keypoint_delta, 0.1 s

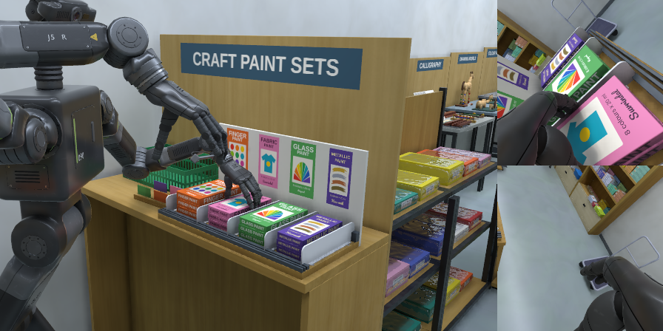R -106 208 837, 0 100 0, 100 0 -3, 96, tips 15 -12 123, 21 106 124, 4 106 125, -13 107 122, -28 104 102. L -21 526 1480, 15 99 7, -72 6 69, 96, tips 15 13 122, 21 -108 123, 4 -108 125, -13 -108 121, -28 -106 101. Base. Camera 613, 0 26 97, 100 -2 0

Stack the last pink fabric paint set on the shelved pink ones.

R499500500501500500501500500 L497488503505502495504496495t499504498i500500499m500500500r500500500l500500500 B500500500
